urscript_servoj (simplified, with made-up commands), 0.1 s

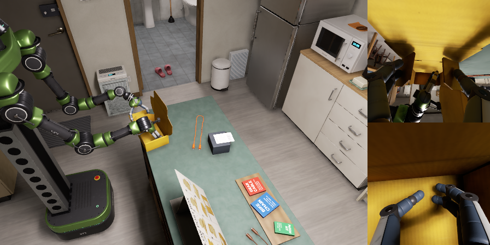R joints -5 25 76 42 -84 75, 694 -83 859, 42 8 -90, 23 -97 2, 17, tips 0 -18 144, 12 22 146, -12 12 141. L joints 3 6 96 36 -52 -160, 609 91 881, 18 -74 -64, 98 22 1, 101, tips 0 59 146, 12 -58 147, -12 -61 146. Torso joints 613. Base. Camera 598 -1238 2064, 17 70 -69, 97 -25 -2
right: servoj([-0.0944, 0.4428, 1.3247, 0.7328, -1.4720, 1.3047])
right: rq_move(220)
right: set_thumb([0.000, -0.018, 0.144])
right: set_index([0.012, 0.022, 0.146])
right: set_middle([-0.012, 0.012, 0.141])
left: servoj([0.0469, 0.1092, 1.6813, 0.6293, -0.9034, -2.7959])
left: rq_move(51)
left: set_thumb([0.000, 0.059, 0.146])
left: set_index([0.012, -0.058, 0.147])
left: set_middle([-0.012, -0.061, 0.146])
set_torso([0.613])
set_base([0.000, 0.000, 0.0000])

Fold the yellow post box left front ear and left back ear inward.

right: servoj([-0.0939, 0.4432, 1.2941, 0.7356, -1.4547, 1.2889])
right: rq_move(200)
right: set_thumb([0.000, -0.022, 0.145])
right: set_middle([-0.012, 0.023, 0.147])
left: servoj([-0.0356, 0.1454, 1.6357, 0.5563, -0.8480, -2.7107])
left: rq_move(54)
left: set_middle([-0.012, -0.058, 0.147])
set_base([0.000, 0.000, 0.0001])
